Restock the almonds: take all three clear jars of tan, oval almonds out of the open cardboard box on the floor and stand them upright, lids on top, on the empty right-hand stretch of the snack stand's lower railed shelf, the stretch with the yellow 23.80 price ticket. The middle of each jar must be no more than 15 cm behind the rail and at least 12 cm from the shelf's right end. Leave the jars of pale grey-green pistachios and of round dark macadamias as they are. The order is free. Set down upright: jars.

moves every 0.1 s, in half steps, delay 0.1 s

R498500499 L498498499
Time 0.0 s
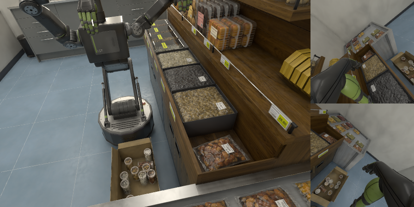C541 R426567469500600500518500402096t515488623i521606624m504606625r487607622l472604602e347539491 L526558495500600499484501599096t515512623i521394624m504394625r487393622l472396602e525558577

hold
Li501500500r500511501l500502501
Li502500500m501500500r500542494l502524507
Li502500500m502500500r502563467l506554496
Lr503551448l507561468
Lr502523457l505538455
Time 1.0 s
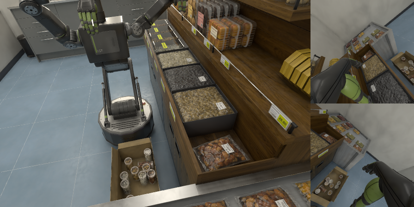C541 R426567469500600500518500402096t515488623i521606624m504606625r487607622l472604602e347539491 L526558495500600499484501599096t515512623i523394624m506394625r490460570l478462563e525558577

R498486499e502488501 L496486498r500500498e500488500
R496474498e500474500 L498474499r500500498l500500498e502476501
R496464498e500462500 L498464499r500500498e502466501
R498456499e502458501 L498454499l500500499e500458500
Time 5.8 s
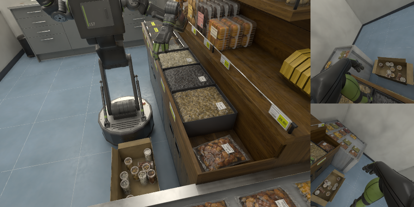C541 R426524469500600500518500402096t515488623i521606624m504606625r487607622l472604602e347496491 L498612466502600497559502581072t515497625i524410626m506409625r490460566l478461560e530601547

L451574439500504500500
L451570435500500500500
L450566432500494500500
L448564431500490500500
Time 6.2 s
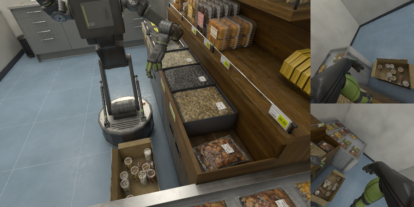C541 R426524469500600500518500402096t515488623i521606624m504606625r487607622l472604602e347496491 L489626453502600497561501580072t515497625i524410626m506409625r490460566l478461560e523608538

L447566435500488500500
L445568439500484500500
L442572446499480502500
L438576455499476502500
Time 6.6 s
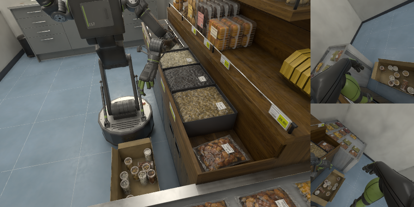C541 R426524469500600500518500402096t515488623i521606624m504606625r487607622l472604602e347496491 L477642438502600498554500584072t515497625i524410626m506409625r490460566l478461560e512615527

L437580470500474500500
L435584484500474500500
L435586500500474500500
L436586513500474500500
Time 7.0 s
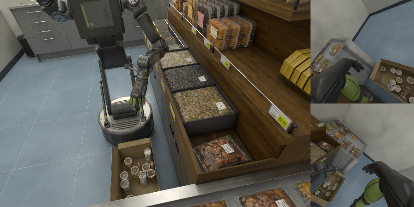C541 R426524469500600500518500402096t515488623i521606624m504606625r487607622l472604602e347496492 L463659431501600499538500592072t515497625i524410626m506409625r490460566l478461560e498623523

L437584526500474500500e431540532
L441582539500476500500
L444580548500476500500e455530542
L447576556499476497500e479518537
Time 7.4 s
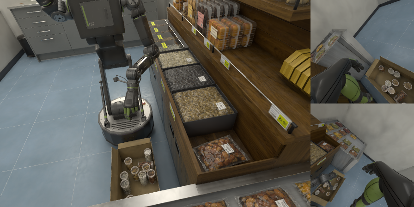C541 R426524469500600500518500402096t515488623i521606624m504606625r487607622l472604602e347496491 L449678435500600500520500598072t515497625i524410626m506409625r490460566l478461560e483632530

L450570559499480497500e478516538
L454564561498484499500e465518544
L461554553500486500500
L470540542500490500500
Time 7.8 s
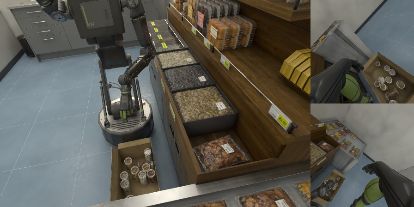C541 R426524469500600500518500402096t515488623i521606624m504606625r487607622l472604602e347496491 L437696449500600500504500600072t515497625i524410626m506409625r490460566l478461560e475637541

L483524526500494500500
hold
hold
hold
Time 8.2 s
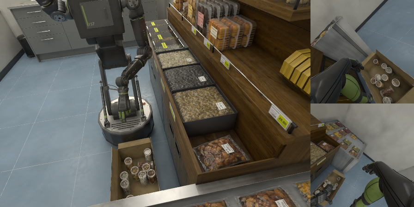C541 R426524469500600500518500402096t515488623i521606624m504606625r487607622l472604602e347496491 L434700453500600500500500600072t515497625i524410626m506409625r490460566l478461560e472638543

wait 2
L501496503
hold
L499498502
hold
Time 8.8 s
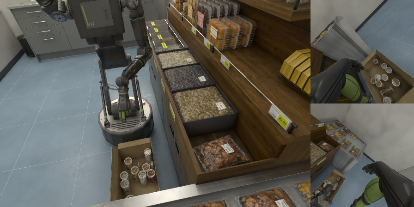C541 R426524469500600500518500402096t515488623i521606624m504606625r487607622l472604602e347496491 L434700453500600500500500600072t515497625i524410626m506409625r490460566l478461560e472638543

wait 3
L501498503e493502506
hold
hold
L500498500
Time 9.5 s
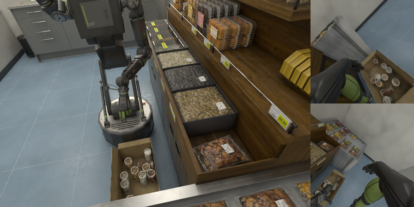C541 R426524469500600500518500402096t515488623i521606624m504606625r487607622l472604602e347496491 L434700454500600500500500600072t515497625i524410626m506409625r490460566l478461560e471638544

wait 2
R499500502 L499500502
R498506504e500508500 L499506502e499508502
R498514504e500516500 L499514502e499518502
R499518502e500524500 L499520502e500524500
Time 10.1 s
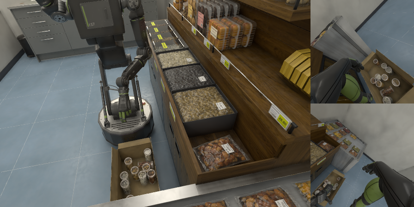C541 R426525469500600500518500402096t515488623i521606624m504606625r487607622l472604602e347496491 L434702453500600500500500600072t515497625i524410626m506409625r490460566l478461560e471638544

R499524502e500528500 L500524500e500528500
R501532503e500534500 L500530500e500534500
R499538502e500538500 L500536500e500538500
R499542502e498540499 L499542502e500540500
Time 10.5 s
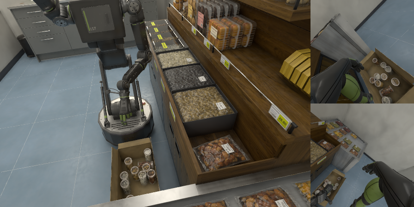C541 R426532469500600500518500402096t515488623i521606624m504606625r487607622l472604602e347503491 L434708453500600500500500600072t515497625i524410626m506409625r490460566l478461560e471645544

R498548504e497542497 L499548502e498540499
R499544502e499542497 L500546500e498540499
R499540502e500540500 L500540500e500540500
R499538502e500540500 L500538500e502540501
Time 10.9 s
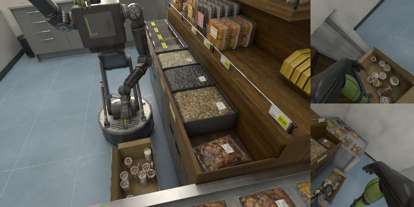C541 R426542469500600500518500402096t515488623i521606624m504606625r487607622l472604602e347512491 L434719453500600500500500600072t515497625i524410626m506409625r490460566l478461560e471653544

R499536502e500540500 L501536503e502540501
R499536502e500540500 L501538503e501540503
R499538502e500540500 L499538502e499540502
R499538502e500540500 L500536500e500540500
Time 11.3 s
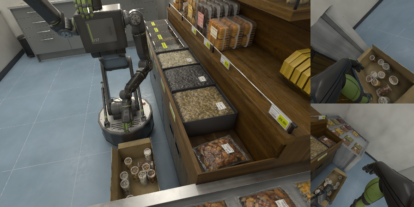C541 R426551469500600500518500402096t515488623i521606624m504606625r487607622l472604602e347521491 L434728454500600500500500600072t515497625i524410626m506409625r490460566l478461560e471662544

R500538500e500540500 L500538500e500540500
R500538500e500540500 L500538500e500540500
R499540502e500540500 L500540500e500540500
R499538502e500540500 L500538500e500540500
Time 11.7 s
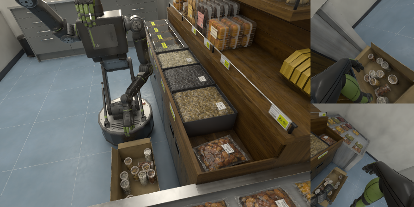C541 R426560469500600500518500402096t515488623i521606624m504606625r487607622l472604602e347529491 L434736454500600500500500600072t515497625i524410626m506409625r490460566l478461560e471671544

R499536502e500540500 L500536500e500540500
R500536500e500540500 L500536500e500540500
R500536500e501538503 L500536500e500540500
R500542500e500540500 L500540500e500540500
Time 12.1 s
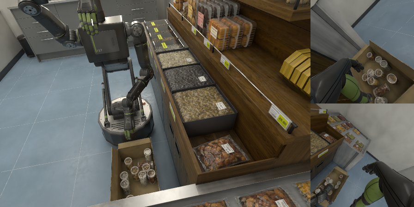C541 R426569469500600500518500402096t515488623i521606624m504606625r487607622l472604602e347538491 L434745454500600500500500600072t515497625i524410626m506409625r490460566l478461560e471680544

R499540502e500540500 L500540500e500540500
R499538502e500540500 L500540500e500540500
R500536500e500540500 L500538500e500540500
R500538500e500540500 L499536502e502540501
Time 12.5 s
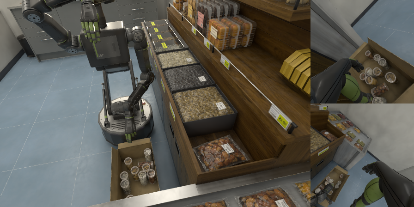C541 R426578469500600500518500402096t515488623i521606624m504606625r487607622l472604602e347547491 L434754453500600500500500600072t515497625i524410626m506409625r490460566l478461560e471689544

R500538500e500540500 L499536502e502540501
R500540500e500540500 L500540500e500540500
R500538500e500540500 L500540500e498540499
R500538500e500540500 L500536500e500540500
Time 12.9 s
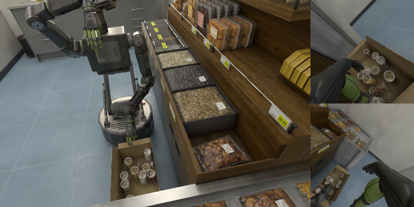C541 R426588469500600500518500402096t515488623i521606624m504606625r487607622l472604602e347558491 L434764454500600500500500600072t515497625i524410626m506409625r490460566l478461560e471700544

R500538500e500540500 L500538500e500540500
R499538502e500540500 L500538500e500540500
R500538500e500540500 L500538500e500540500
R500540500e500540500 L500540500e500540500
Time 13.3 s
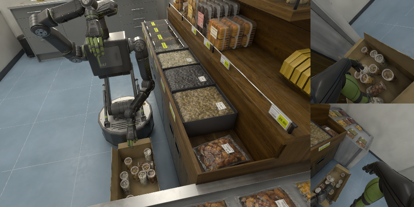C541 R426595469500600500518500402096t515488623i521606624m504606625r487607622l472604602e347565491 L434772454500600500500500600072t515497625i524410626m506409625r490460566l478461560e471707544

R500540500e500540500 L500540500e500540500
R500538500e500540500 L500538500e500540500
R500538500e500540500 L500538500e500540500
R500540500e500540500 L500540500e500540500
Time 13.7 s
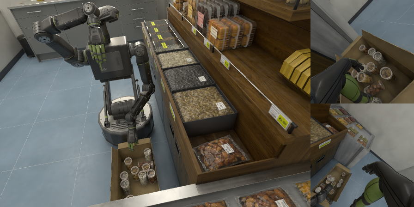C541 R426604469500600500518500402096t515488623i521606624m504606625r487607622l472604602e347574491 L434781454500600500500500600072t515497625i524410626m506409625r490460566l478461560e471716544

R500540500e500540500 L500540500e500540500
R500538500e500540500 L500538500e500540500
R500536500e499540502 L500536500e500540500
R500538500e499540502 L500538500e500540500
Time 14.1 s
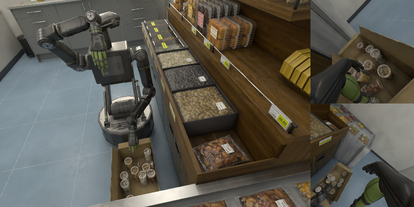C541 R426614469500600500518500402096t515488623i521606624m504606625r487607622l472604602e347585491 L434790454500600500500500600072t515497625i524410626m506409625r490460566l478461560e471727544

R500536500e500540500 L500538500e500540500
R500532500e501538503 L500532500e502540501
R500526500e503534503 L500524500e504538502
R500518500e501526503 L500518500e502528501
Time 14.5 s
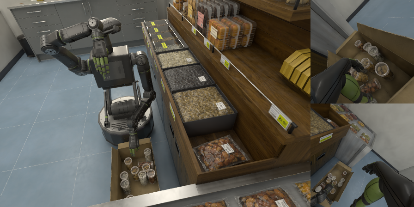C541 R426621469500600500518500402096t515488623i521606624m504606625r487607622l472604602e347591491 L434797454500600500500500600072t515497625i524410626m506409625r490460566l478461560e471733544

R500510500e500514500 L500512500e500514500
R500506500 L500506500
hold
hold
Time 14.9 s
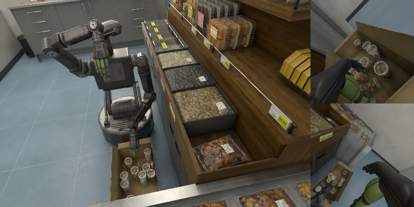C541 R426623469500600500518500402096t515488623i521606624m504606625r487607622l472604602e347595491 L434799454500600500500500600072t515497625i524410626m506409625r490460566l478461560e471737544

hold
L486516497500500485500
L474530494499500471500
L478534495499500476500
L490534498500500485500
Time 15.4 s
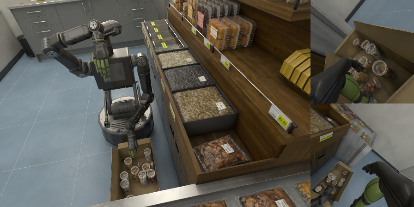C541 R426623469500600500518500402096t515488623i521606624m504606625r487607622l472604602e347595491 L432803453511599500500500600072t515497625i524410626m506409625r490460566l478461560e466737542

L498530499
L500522500
L500514500
hold
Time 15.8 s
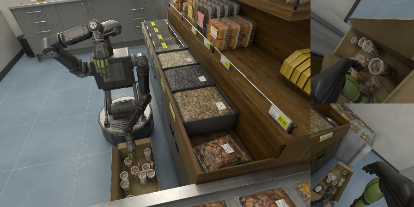C541 R426623469500600500518500402096t515488623i521606624m504606625r487607622l472604602e347595491 L431809453517599500499500600072t515497625i524410626m506409625r490460566l478461560e461737539

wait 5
L500500500
hold
L500500500
hold
hold
L500500506
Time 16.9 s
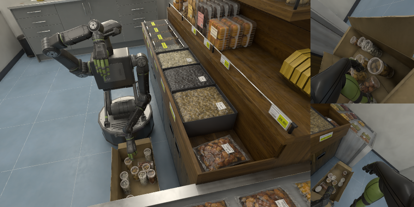C541 R426623469500600500518500402096t515488623i521606624m504606625r487607622l472604602e347595491 L431810453517599500500500600072t515497625i524410626m506409625r490460566l478461560e461737539

L497500512
L498500516
L498498516
L497498518
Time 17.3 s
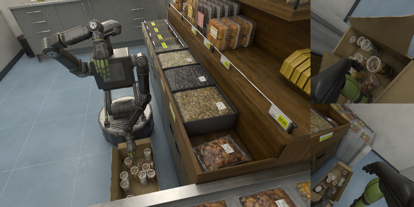C541 R426623469500600500518500402096t515488623i521606624m504606625r487607622l472604602e347595491 L430810456517599500500500600072t515497625i524410626m506409625r490460566l478461560e461737542

L495500522
L496502526
L494504530t501507499
L494504530t501512499
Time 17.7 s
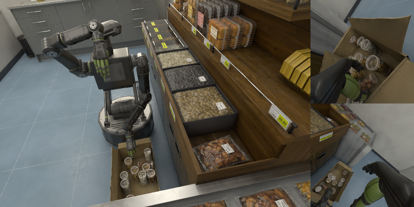C541 R426623469500600500518500402096t515488623i521606624m504606625r487607622l472604602e347595491 L429810459517599499500501600063t514488625i524410626m506409625r490460566l478461560e462738544

L495504528t502514498
L497504524t502515498
L497504523t502515498
L497502518t502515498
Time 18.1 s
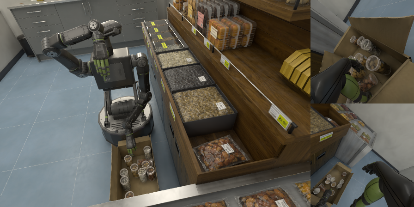C541 R426623469500600500518500402096t515488623i521606624m504606625r487607622l472604602e347595491 L429810463517599500499501600068t515493625i524410626m506409625r490460566l478461560e462738548

L496502516
L497502507t502517497
L499498497t502519497
L501486492t501520497
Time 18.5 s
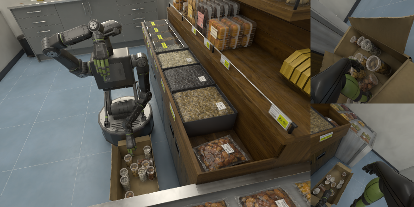C541 R426623469500600500518500402096t515488623i521606624m504606625r487607622l472604602e347595491 L429810463517599499499501600068t515493625i524410626m506409625r490460566l478461560e462738549

L499472487t501517497
L492460477497500507500
L479454468494498515500t501505498
L466468467492496519500t499493501e494500483
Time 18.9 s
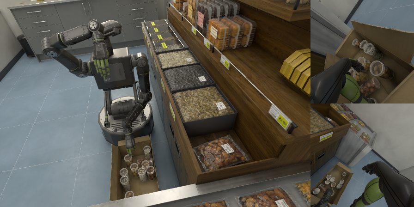C541 R426623469500600500518500402096t515488623i521606624m504606625r487607622l472604602e347595491 L427802458512599498499503600086t516511622i524410626m506409625r490460566l478461560e462738547

L456488469492498519500t499488503
L460498477494498515500t499489503
L468498483496498509500t500493501e490496481
L484500491498500504500
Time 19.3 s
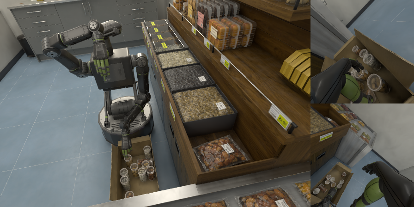C541 R426623469500600500518500402096t515488623i521606624m504606625r487607622l472604602e347595491 L418800453501600493497507600074t515498625i524410626m506409625r490460566l478461560e459738543

hold
hold
hold
hold
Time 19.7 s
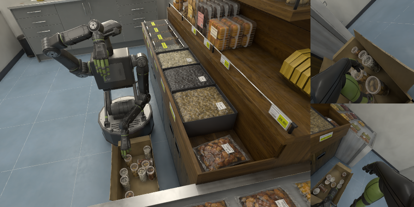C541 R426623469500600500518500402096t515488623i521606624m504606625r487607622l472604602e347595491 L417800452500600493497507600072t516497624i524410626m506409625r490460566l478461560e459738542

hold
hold
hold
hold
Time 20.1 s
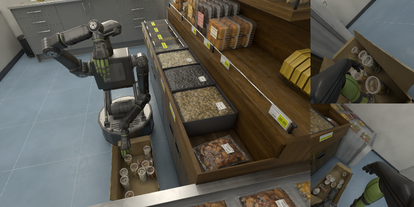C541 R426623469500600500518500402096t515488623i521606624m504606625r487607622l472604602e347595491 L417800452500600493497507600072t516497624i524410626m506409625r490460566l478461560e460738542

hold
hold
hold
hold
